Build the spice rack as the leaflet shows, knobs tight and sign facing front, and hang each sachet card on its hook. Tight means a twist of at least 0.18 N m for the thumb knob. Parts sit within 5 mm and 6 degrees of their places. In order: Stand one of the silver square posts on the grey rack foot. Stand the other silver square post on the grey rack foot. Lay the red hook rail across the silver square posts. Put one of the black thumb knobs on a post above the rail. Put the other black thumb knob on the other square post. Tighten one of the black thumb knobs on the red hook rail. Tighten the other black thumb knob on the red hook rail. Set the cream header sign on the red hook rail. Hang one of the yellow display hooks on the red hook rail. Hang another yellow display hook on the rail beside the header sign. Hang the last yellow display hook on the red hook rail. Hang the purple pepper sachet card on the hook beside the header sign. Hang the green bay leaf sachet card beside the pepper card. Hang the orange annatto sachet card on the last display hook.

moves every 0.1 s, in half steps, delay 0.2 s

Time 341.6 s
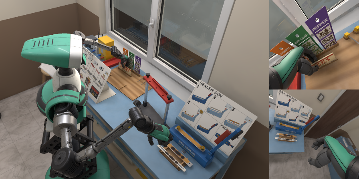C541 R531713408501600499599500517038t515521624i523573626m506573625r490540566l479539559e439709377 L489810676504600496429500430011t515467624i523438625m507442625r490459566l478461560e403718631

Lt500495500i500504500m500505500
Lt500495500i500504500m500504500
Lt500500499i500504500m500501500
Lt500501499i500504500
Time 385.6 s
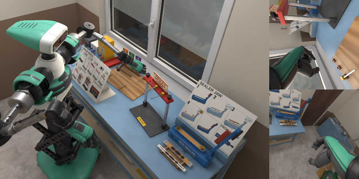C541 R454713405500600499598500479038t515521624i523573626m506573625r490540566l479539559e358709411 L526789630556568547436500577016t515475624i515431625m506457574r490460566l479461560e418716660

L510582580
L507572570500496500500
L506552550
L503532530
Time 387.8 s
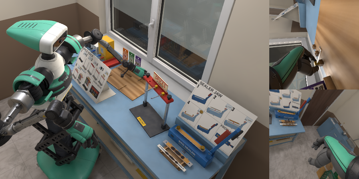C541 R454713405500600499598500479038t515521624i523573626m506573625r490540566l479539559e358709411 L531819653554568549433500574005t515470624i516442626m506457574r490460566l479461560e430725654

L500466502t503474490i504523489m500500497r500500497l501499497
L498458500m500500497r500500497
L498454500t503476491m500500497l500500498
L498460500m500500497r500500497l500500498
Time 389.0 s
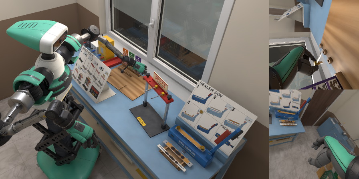C541 R454713405500600499598500479038t515521624i523573626m506573625r490540566l479539559e358709411 L531807652555568549433501574003t515467624i516442625m507456564r490459557l478459552e425720657

L487442437500504502500
L482428417498506502500
L480418405498508504500
L477410399498510504500
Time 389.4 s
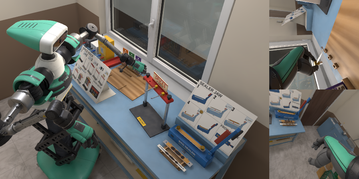C541 R454713405500600499598500479038t515521624i523573626m506573625r490540566l479539559e358709411 L529796640555569547435501576003t515467624i516442625m507455563r490458556l478458551e420716660

L479410397498510502500
L479410399498508502500
L481410397498508502500
L481408397498508502500
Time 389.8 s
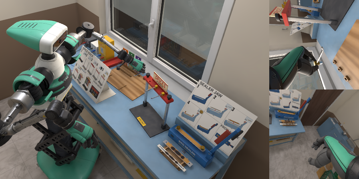C541 R454713405500600499598500479038t515521624i523573626m506573625r490540566l479539559e358709411 L524778619557570543439501579003t515467624i516442625m507455563r490458556l478458551e416715661

L479408397498508502500
L479408399498506502500
L479408399498508502500
L481408399498508502500
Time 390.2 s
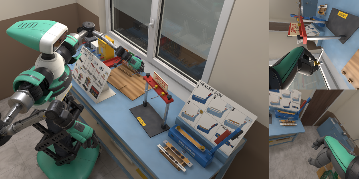C541 R454713405500600499598500479038t515521624i523573626m506573625r490540566l479539559e358709411 L520759598559571539443501582003t515467624i516442625m507455563r490458556l478458551e421713659

L483412399498508502500
Re500502500 L495424402498506502500e566464461
L514442409498506502500e570460453
L542470422498508500500e568468449
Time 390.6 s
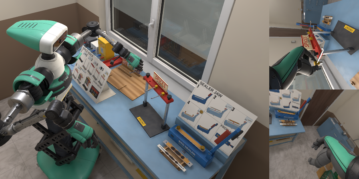C541 R454713405500600499598500479038t515521624i523573626m506573625r490540566l479539559e358709411 L517742577560572535448502585003t515467624i516442625m507455563r490458556l478458551e433708653

L563500433498508500500e566482445
L568522451498506500500e554492451
L557534467498504500500
L535532484
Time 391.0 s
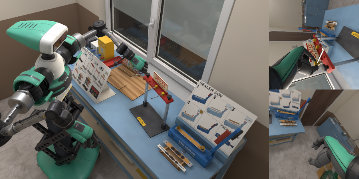C541 R454713404500600499598500479038t515521624i523573626m506573625r490540566l479539559e358709411 L528740563560573532452502588003t515467624i516442625m507455563r490458556l478458551e446703643

L516524495
L504512500
hold
hold
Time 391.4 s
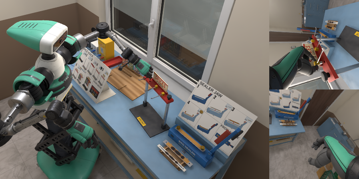C541 R454713405500600499598500479038t515521624i523573626m506573625r490540566l479539559e358709411 L533745561561573531453502588003t515467624i516442625m507455563r490458556l478458551e449704640

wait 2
L500500500
L500502500
L500506500500498500500
L502508498
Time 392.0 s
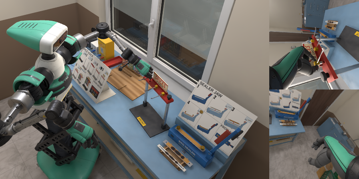C541 R454713405500600499598500479038t515521624i523573626m506573625r490540566l479539559e358709411 L533745561561573531453502588003t515467624i516442625m507455563r490458556l478458551e449704640

L502510498498498502500t504475490i504523490r500499500
L502510500
L500510500500498500500
L500510500
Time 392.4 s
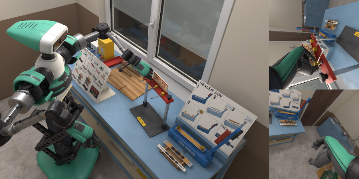C541 R454713404500600499598500479038t515521624i523573626m506573625r490540566l479539559e358709411 L533747560560574531452503587003t515467624i518442625m507455563r490457556l478458551e449705639

L500514500
L500500500500500500500t507477491i502524489
hold
L500498504
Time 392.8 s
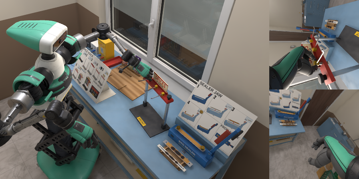C541 R454713404500600499598500479038t515521624i523573626m506573625r490540566l479539559e358709411 L533748560560573532451503587002t512465623i518441626m507455563r490457556l478458551e450705639

hold
L500498500
hold
hold
